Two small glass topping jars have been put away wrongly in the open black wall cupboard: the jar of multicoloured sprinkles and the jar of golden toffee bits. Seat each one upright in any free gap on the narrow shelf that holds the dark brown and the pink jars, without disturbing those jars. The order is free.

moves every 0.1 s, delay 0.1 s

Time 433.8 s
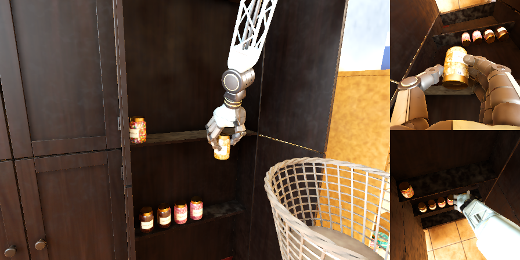C513 R534567463496588547401502487054t500463676i530526676m500540678r470536678e553406372

R522552509500503501500
R521552509500503501500
R521552509
R521552510499502500500
R522552509499502500500
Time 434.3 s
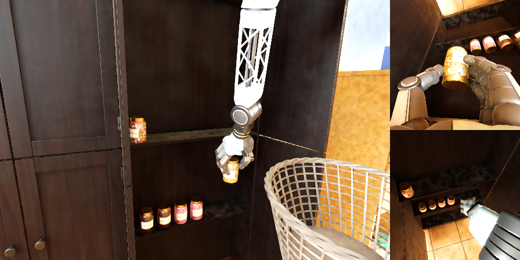C513 R545595467498589546400502492054t500463676i530526676m500540678r470536678e547427387

R521552509500502500500e497543533
R522552510500502500500e499546533
R520551515500502501500e501546532
R518549520499502501500
R515547526
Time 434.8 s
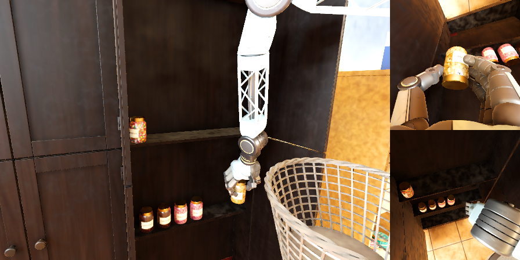C513 R556622474500589546400502496054t500463676i530526676m500540678r470536678e546451403

R512543533
R508538540
R504532546
R500526551
R497520552
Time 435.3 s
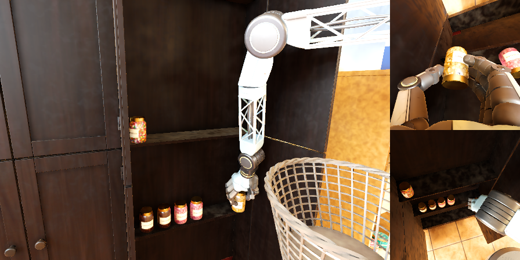C513 R559642495500589545400502497054t500463676i530526676m500540678r470536678e554472420

R495513550
R494510544501500501500
R494509535
R496511526
R497511516
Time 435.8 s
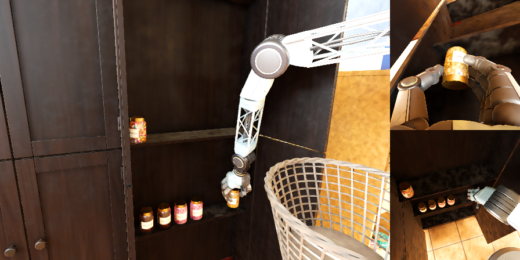C513 R557649516500589545400502497054t500463676i530526676m500540678r470536678e562484431

R499511506
R500507500
hold
hold
hold
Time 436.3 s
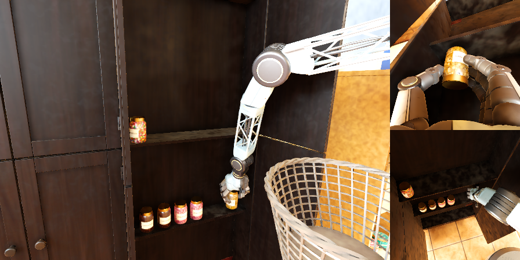C513 R557652518500589546400502497054t500463676i530526676m500540678r470536678e563489431

R500500500
R500502500
R500504500
R500505500
R500505500
R501499499500500500500
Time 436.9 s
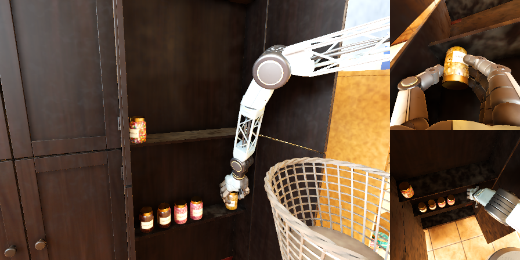C513 R556654518500589546400502496054t500463675i530526676m500540678r470536678e563490431

hold
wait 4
Rt500511498m500488498r500492499
R500499500t500503500m500497500r500498500
R500498500t500499500m500501500r500501500
R500497500i500501500
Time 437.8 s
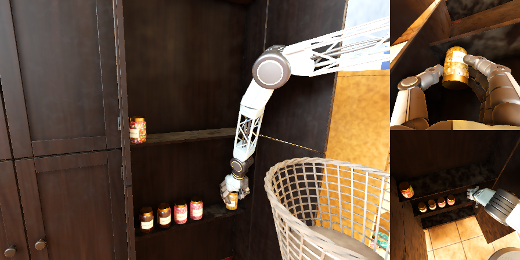C513 R556654518500589546400502497056t500462676i530526676m500541679r470537678e563490431

R500496500t500499500i500502500m500501500r500501500
R500494499
R500490495t500497500i500504500m500503500r500503500
R501484490t500492499i500511500m500507499r500507499
R502475483t500489500i500518501m500509499r500511499
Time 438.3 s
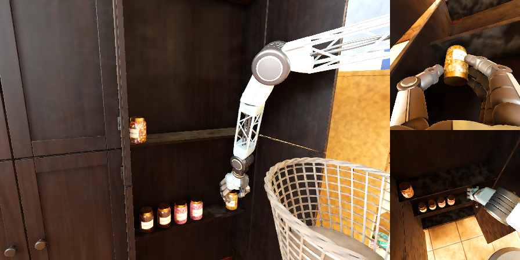C513 R557649516500589546400502496063t500459676i530531677m500545679r470542679e561485430

R504469476t500488500i500519502m500510500r500513499
R506473464i500514501m500507500
R508482453m500503500r500503500
R510492447499497499500t500496500
R510497449500493499500m500498500r500498501
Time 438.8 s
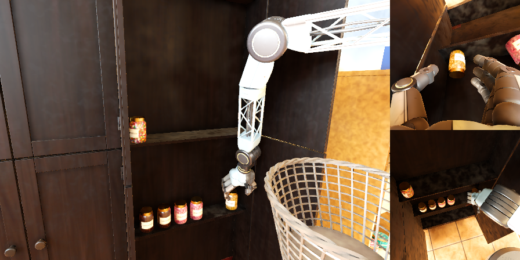C513 R559638496499589546400501495084t500447676i530551678m500554678r470553678e554469421

R508498458500487499500i500501500m500497500
R505497466500483499500r500499500
R502494472500480499500e502488503
R500492475501480499500e501489501
R499490478501480500500e501489501
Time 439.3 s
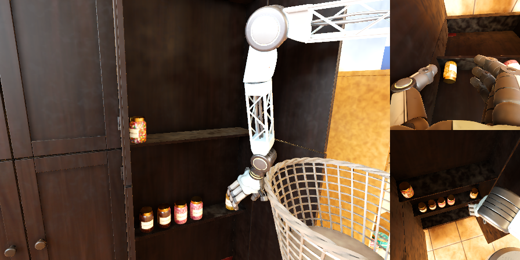C513 R561635479487589545406503466082t500446676i530551678m500552678r470552678e552463418

R498490479500480500500e500490499
R496488482500480500500e500489499
R495487484501480499500e501490500
R495486486501480499500e503488503
R494486488501480500500e503488503
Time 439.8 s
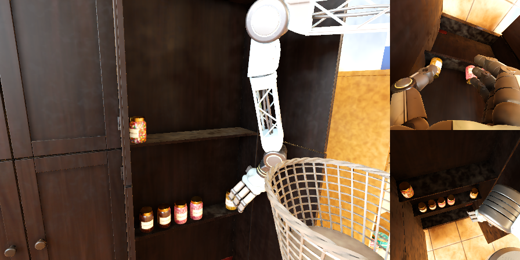C513 R559629469473588538424505435082t500446676i530551678m500552678r470552678e552457417

R493484490501480500500e502488501
R493484491501480500500e502488501
R492484493501480500500
R493484494500480500500
R492484495500480500500
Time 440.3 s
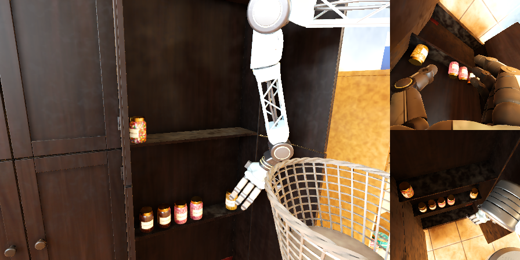C513 R555621465461588527452506412082t500446676i530551678m500552678r470552678e553451418

R491483496501480500500
R491483497501480500500
R491484496501480500500
R490483497501480500500
R490483497501479500500
